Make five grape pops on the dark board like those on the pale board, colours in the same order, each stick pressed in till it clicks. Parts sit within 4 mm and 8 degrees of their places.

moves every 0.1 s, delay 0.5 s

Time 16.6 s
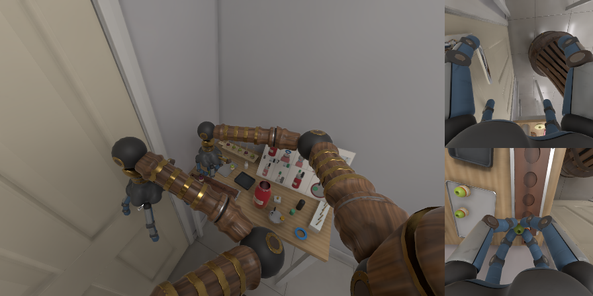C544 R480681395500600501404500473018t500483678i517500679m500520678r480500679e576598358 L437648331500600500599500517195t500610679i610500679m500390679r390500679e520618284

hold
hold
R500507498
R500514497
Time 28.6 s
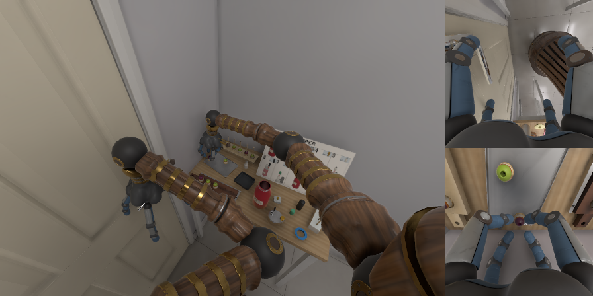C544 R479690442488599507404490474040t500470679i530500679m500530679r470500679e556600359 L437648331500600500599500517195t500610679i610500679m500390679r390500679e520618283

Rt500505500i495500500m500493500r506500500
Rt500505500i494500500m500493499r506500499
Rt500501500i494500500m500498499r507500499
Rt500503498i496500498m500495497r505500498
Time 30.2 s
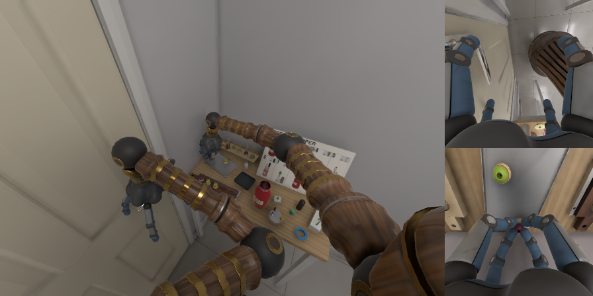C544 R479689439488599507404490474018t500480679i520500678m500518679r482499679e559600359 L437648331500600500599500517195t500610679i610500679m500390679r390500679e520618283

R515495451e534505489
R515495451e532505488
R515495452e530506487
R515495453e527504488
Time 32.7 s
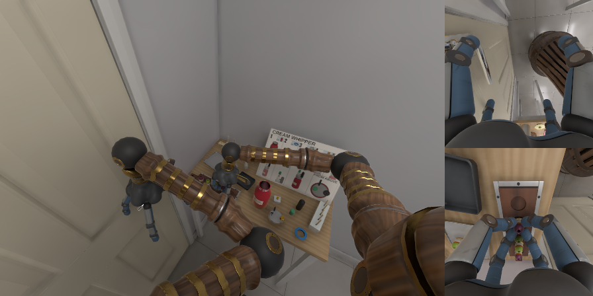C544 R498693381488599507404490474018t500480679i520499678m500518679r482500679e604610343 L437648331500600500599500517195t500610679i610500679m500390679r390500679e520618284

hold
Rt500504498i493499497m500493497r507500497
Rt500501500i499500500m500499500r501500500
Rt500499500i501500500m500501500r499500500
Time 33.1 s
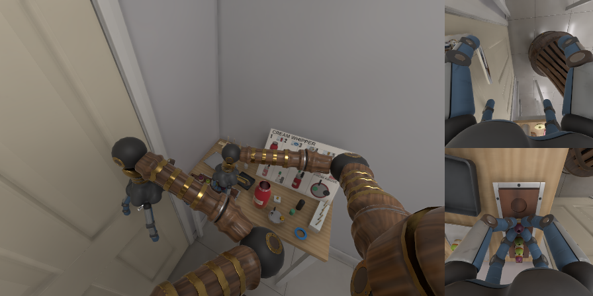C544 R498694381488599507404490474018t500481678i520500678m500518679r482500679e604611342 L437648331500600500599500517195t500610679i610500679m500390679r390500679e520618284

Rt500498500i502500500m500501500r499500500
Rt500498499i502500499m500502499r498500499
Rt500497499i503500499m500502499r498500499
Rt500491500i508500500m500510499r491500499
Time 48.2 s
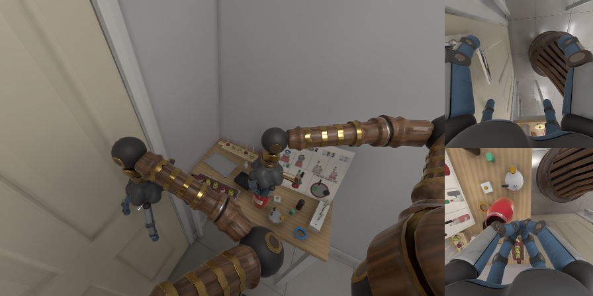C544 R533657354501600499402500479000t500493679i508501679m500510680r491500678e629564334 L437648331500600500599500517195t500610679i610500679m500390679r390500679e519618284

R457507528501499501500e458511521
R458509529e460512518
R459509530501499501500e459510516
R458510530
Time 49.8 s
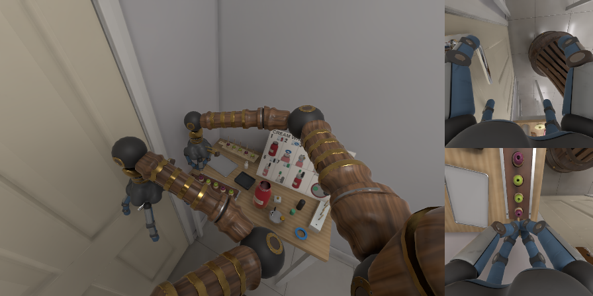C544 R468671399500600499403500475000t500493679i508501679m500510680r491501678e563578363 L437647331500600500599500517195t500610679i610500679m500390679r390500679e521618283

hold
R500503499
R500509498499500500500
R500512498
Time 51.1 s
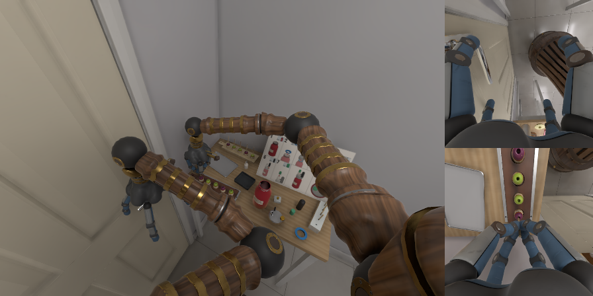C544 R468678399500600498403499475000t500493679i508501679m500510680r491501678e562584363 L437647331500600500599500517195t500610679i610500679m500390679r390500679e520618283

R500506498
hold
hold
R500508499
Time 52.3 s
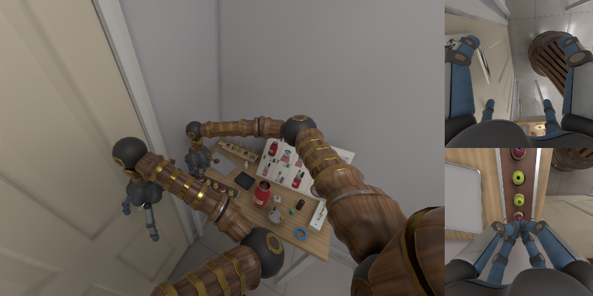C544 R468683400499600498403499475000t500493679i508501679m500510680r491501678e561586363 L437648332500600500599500517195t500610679i610500679m500390679r390500679e520618284

R500501498t500499499i501500499m500501499r499500499
Rt500498499i501500499m500501499r499500499
Rt500498499i502500499m500502499r498500499
R499498498t500489500i509500500m500508499r491500500
R499496498t500484500i516499500m500514499r483500500
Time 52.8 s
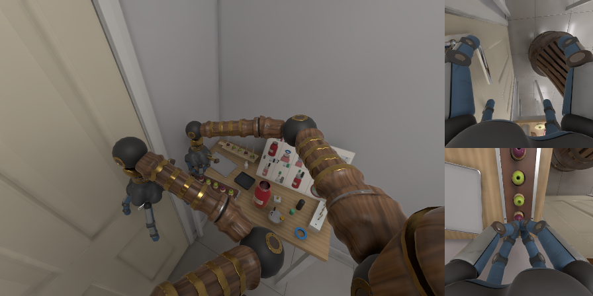C544 R468682400500600498403499475000t500492680i510501680m500511681r490500679e562586363 L437648332500600500599500517195t500610679i610500679m500390679r390500679e520618284

R500490498t500487500i513499501m500511500r486500501
R500484498t500494500i508499501r493500501
R501476498r499500501e501486502
R506470496e506483502
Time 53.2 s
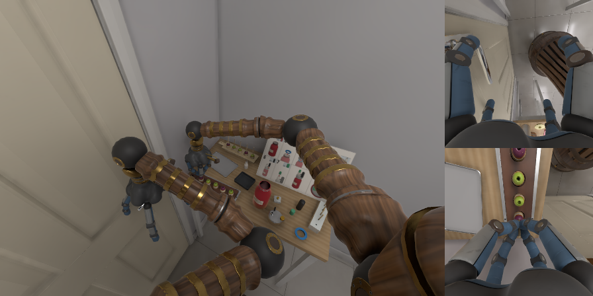C544 R468683399500600498403499475005t500489679i512501678m500513679r488500678e562586363 L437648331500600500599500517195t500610679i610500679m500390679r390500679e520618283

R521470490r501500500e525482499
R536474484
R545479481500501500500
R547483479e546488490
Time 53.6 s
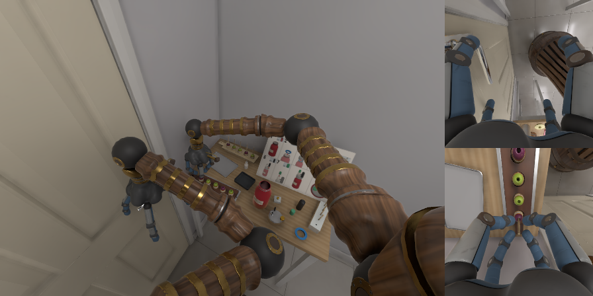C544 R468678399500600498403499475030t500475679i525500679m500525679r474500679e563582363 L437648331500600500599500517195t500610679i610500679m500390679r390500679e520618283

R547486479
R547487479499501499500
R547488479
R547489478e545491480
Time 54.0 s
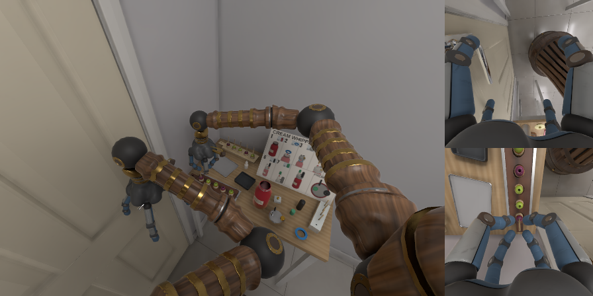C544 R480665394500600499403499475030t500475679i525500679m500525679r475500679e580574361 L437648331500600500599500517195t500610679i610500679m500390679r390500679e521618283

R548490478e543490477
R548490479499501499500e544491474
R548491479e544491471
R548492478500501500500e543492467
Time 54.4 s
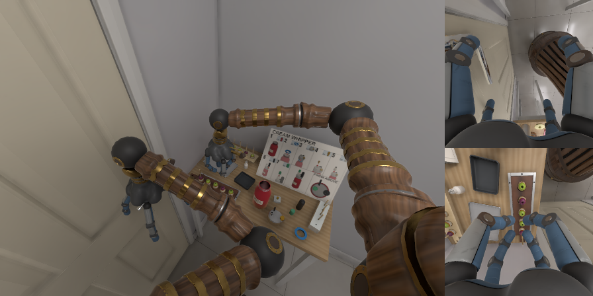C544 R500659385500600499403499477030t500475679i525500679m500525679r475500679e601570353 L437647331500600500599500517195t500610679i610500679m500390679r390500679e520618284

R548494478e542493464
R548494478499501499500e539494463
R548495479e537494461
R547500478e534496459
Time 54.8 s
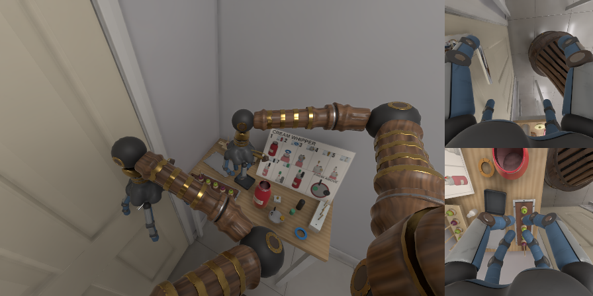C544 R521655376500600499403499478030t500475679i525500679m500525679r475500679e620565341 L437648331500600500599500517195t500610679i610500679m500390679r390500679e520618284

R547504478500501499500e533499456
R548506479e530499454
R547509479e529499452
R546512478500501500500e525501451
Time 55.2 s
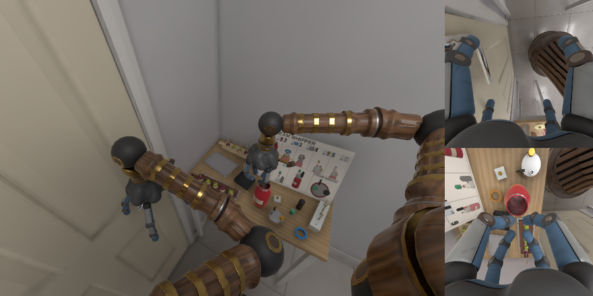C544 R543653366500600499402499479030t500475679i525500679m500525679r475500679e638562324 L437648331500600500599500517195t500610679i610500679m500390679r390500679e519618284

R545514479
R545517479
R545518480500501499500
R544519481
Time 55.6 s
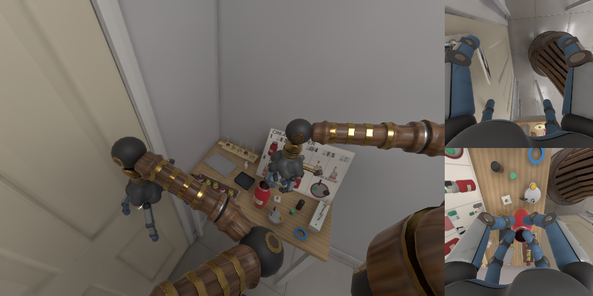C544 R564654357500600499402500480030t500475679i525500679m500525679r475500679e652560302 L437647331500600500599500517195t500610679i610500679m500390679r390500679e519618284

R542519481500501499500
R539519482e507501462
R531517485
R522514489501501499500
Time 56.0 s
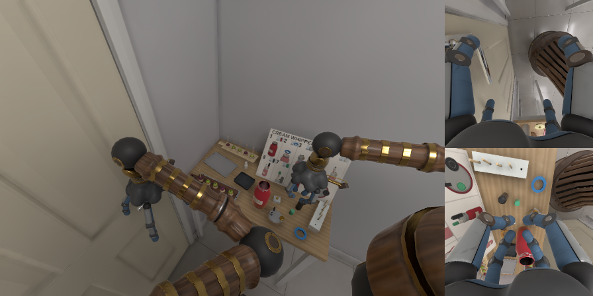C544 R584662348499600499402499481030t500475679i525500679m500525679r475500679e660563280 L436648332500600500599500517195t500610679i610500679m500390679r390500679e519618285

R513510493
R506506496
R502503498
hold
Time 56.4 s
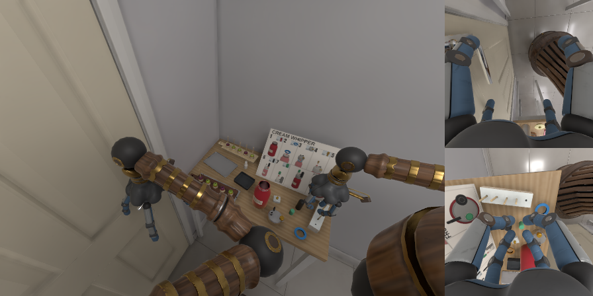C544 R602671340500600500402500482030t500475679i525500679m500525679r475500679e663564263 L436648332500600500599500517195t500610679i610500679m500390679r390500679e519618285

hold
hold
R498507498t500506500i495500500m500495500r505500500
R498516498
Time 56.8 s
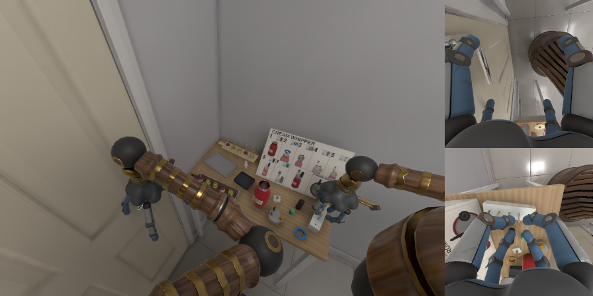C544 R607675338500600500402500483030t500475679i525500679m500525679r475500679e664566259 L436648332500600500599500517195t500610679i610500679m500390679r390500679e519618285

R498520499t500506500i494500500m500494500r505500500
R498519499t500506500i494500500m500494500r506500500
R499515499500500500500t500506500i494500500m500494500r505500500
R499510499t500506500i494500500m500494500r506500500
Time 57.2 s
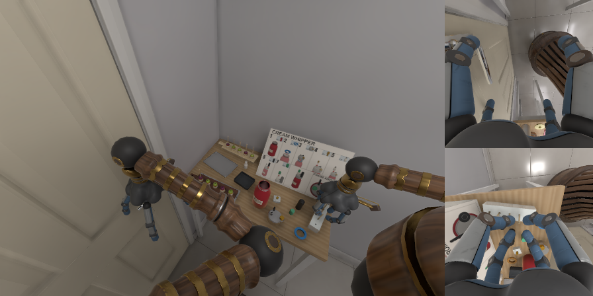C544 R608677338500600500401500483029t500476679i525500679m500524679r475500679e664567259 L436648332500600500599500517195t500610679i610500679m500390679r390500679e519618285

R499505499t500506499i493500499m500494499r506500499
Rt500506499i493500499m500494499r506500499
Rt500506499i494500499m500494499r506500499
Rt500505500i493500499m500494500r506500500
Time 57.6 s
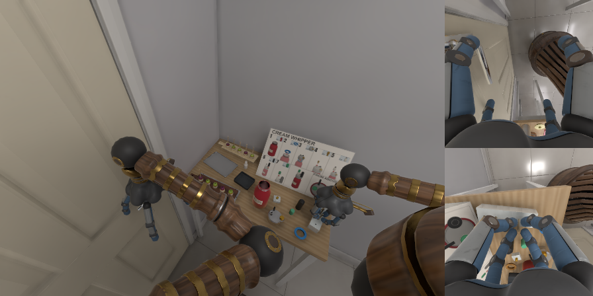C544 R607685337500600500401500483013t500485679i518500680m500517680r482500679e663573261 L436648332500600500599500517195t500610679i610500679m500390679r390500679e519618285

Rt500500499i499500499m500499499r506499499
Rt500503498i497500498m500496498r504499498
R499498499t500512492i484500490m500483489r516499489
R499492499t500520488i471500481m500472481r525500482
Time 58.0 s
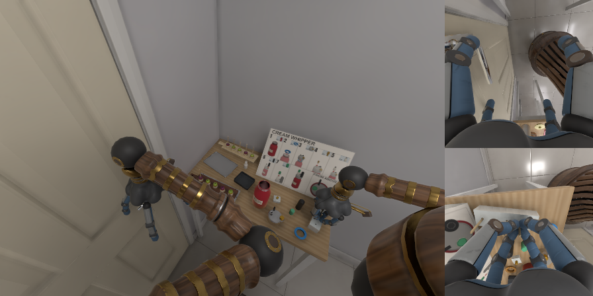C544 R607687338500600500402500483003t500490679i512500680m500512680r487501680e663574261 L436648332500600500599500517195t500610679i610500679m500390679r390500679e519618285

R499485499
R499475499i474500482m501473482
R496467499
R482465500t500518488i473500480m501471480r525500482
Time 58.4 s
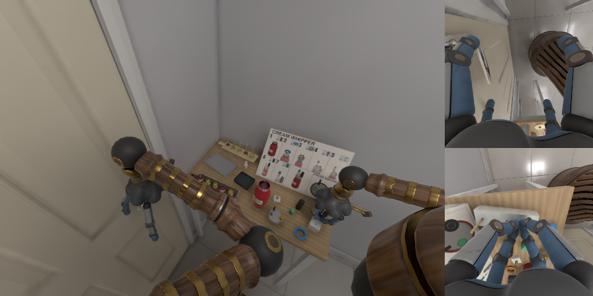C544 R607687338500600500401500483000t500491679i510500679m500511680r490500679e663574261 L436648332500600500599500517195t500610679i610500679m500390679r390500679e519618285

R465468502500499500500t500521486i469500477m501468477r528501480e498485522
R453474504t500523484i466500474m501465474r531501477e495492536
R449480505499499500500t500524483i465500472m502464472r532501475e493496544
R447484504
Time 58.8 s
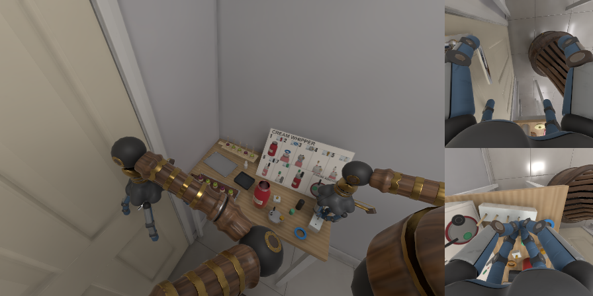C544 R607677338500600500401500483000t500492679i509500679m499511679r491500678e664568260 L436648332500600500599500517195t500610679i610500679m500390679r390500679e519618285

R447485504500499501500
R447488505
R447488507500499500500t500521485i468501475m502467475r529500479
R446490508500499500500t500522485i466501474m502465474r530501478e475503557
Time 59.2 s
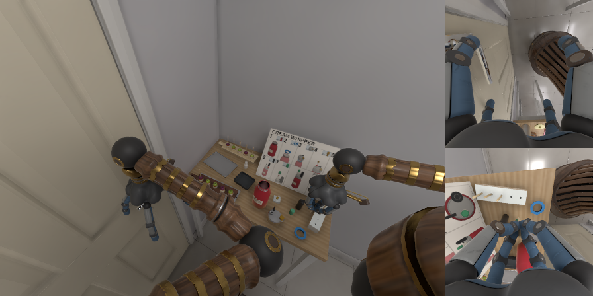C544 R589665340501600500402501482000t500493678i508500678m500510679r491500678e662563274 L436648332500600500599500517195t500610679i610500679m500390679r390500679e519618285

R446492511t500524484i465501472m502464472r532501476
R447494514500499501500
R448496516
R450498518500499500500t500518488i471500479m502470479r525501483e461507549
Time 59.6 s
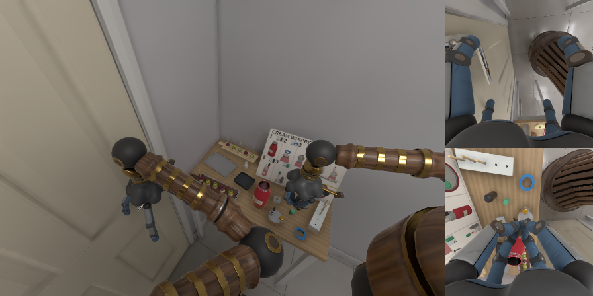C544 R566660343501600500402501481000t500493678i508500678m500510679r491500678e655566297 L436648332500600500599500517195t500610679i610500679m500390679r390500679e519618284

R451501521t500516490i474501482m502473482r522501486e459505545
R451502524501499501500i473501481m502472481e459508539
R452504525t500518489i472501480m502471480r524501484e458509535
R453506526500499501500t500520486i469500476m502467476r527500480
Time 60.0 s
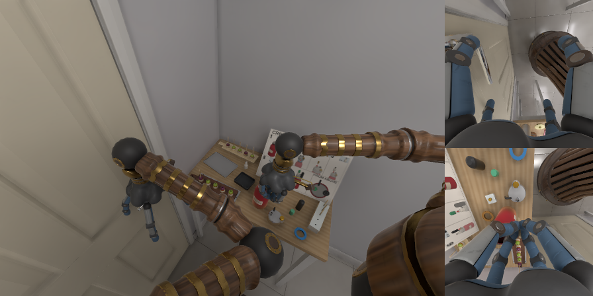C544 R543658349500600500402500479000t500493678i508500678m500511679r491501678e640569322 L437648332500600500599500517195t500610679i610500679m500390679r390500679e519618284

R454506527t500523484i466500473m502465473r530500477
R455507528501499500500t500524483i464501471m502463471r532501476
R456508529
R457509530501499501500m503464472r531501477e458508519
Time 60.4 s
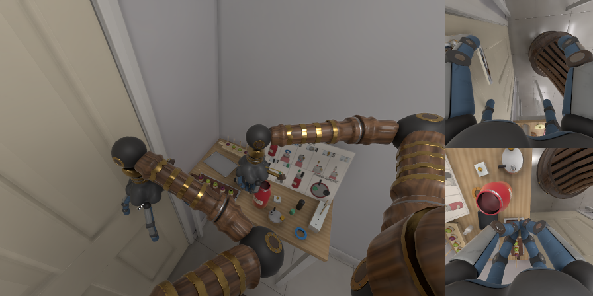C544 R522658360501600500402500478000t500493679i508500678m500511679r490501679e621570341 L437647331500600500599500517195t500610679i610500679m500390679r390500679e520618284

R458510531501499501500e457507517
R460511530
R463512527502499501500
R470511523502499501500
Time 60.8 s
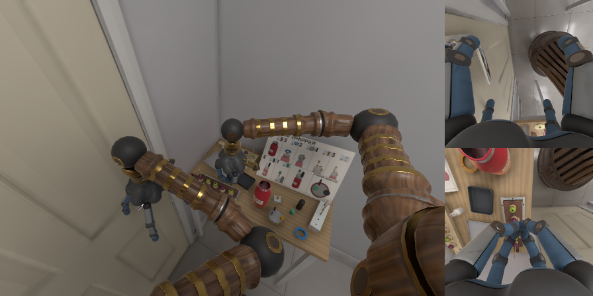C544 R502661373501600499403501477000t500493678i508500678m500511679r491501678e601575353 L437647331500600500599500517195t500610679i610500679m500390679r390500679e520618284

R478510517
R487508510
R494506504501499500500
R498503501t501521486i467501474m503466475r527501481
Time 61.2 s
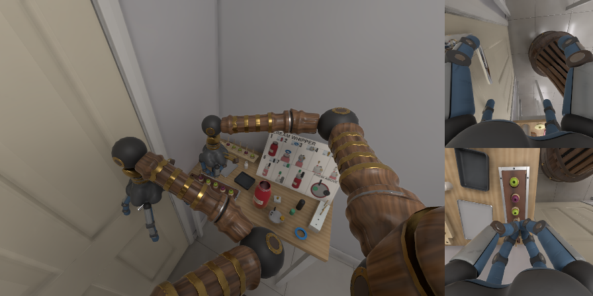C544 R485667387500600499403500476000t500493678i508500678m500511679r491501678e583579360 L437648331500600500599500517195t500610679i610500679m500390679r390500679e520618283

R499501500t501516489i473501480m503472481r521501486
Rt501516490r520501487
hold
hold
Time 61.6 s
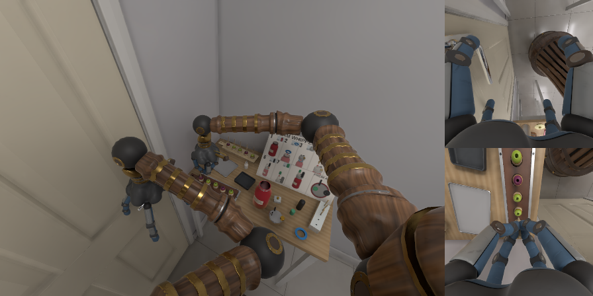C544 R478671392500600499403500475000t500493678i508500678m500511679r491501678e575582361 L437648331500600500599500517195t500610679i610500679m500390679r390500679e520618283

R500505499e499500500
R501511499500500501500
R501512499
R500511499
R499508499
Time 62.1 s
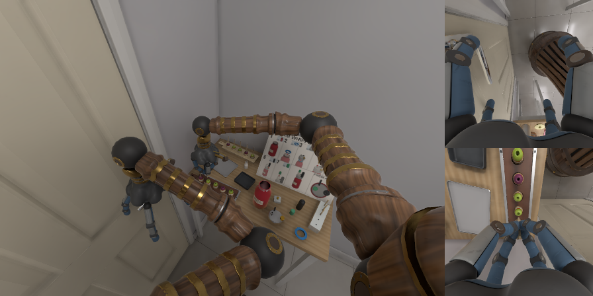C544 R478671393500600500403500474000t500493679i509500678m500511679r490501678e575582361 L437648331500600500599500517195t500610679i610500679m500390679r390500679e520618283

R499507499500500500500
R499508499t501517489i472502479m503471480r520502487
R500509499
R500508499
